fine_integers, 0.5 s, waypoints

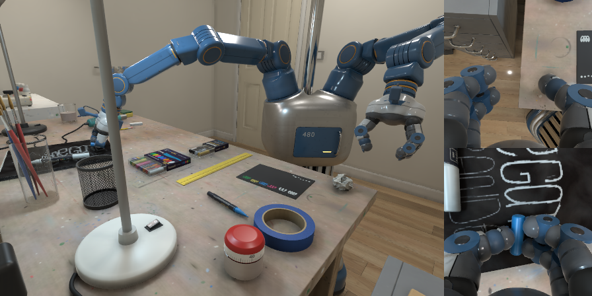R 297 -815 39, 6 -44 -90, -92 -38 12, 7, tips 0 -15 108, 15 14 110, -15 15 110. L 600 -33 137, 39 -31 -87, -62 -78 0, 44, tips 0 34 116, 15 -32 117, -15 -33 117. Camera 1102 -403 304, -94 2 -33, 2 100 2
29718,-81470,3855,23230,-15021,4232,684,0,-1496,10786,1458,1437,10972,-1492,1458,11006,59968,-3273,13735,27197,-9457,7281,4397,0,3414,11582,1527,-3228,11738,-1495,-3258,11710

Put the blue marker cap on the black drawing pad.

29787,-81496,3441,23205,-15002,4229,0,0,-1136,10587,1475,1031,10660,-1494,1144,10719,59981,-3248,13742,27198,-9455,7277,4394,0,3423,11578,1527,-3240,11733,-1495,-3269,11705
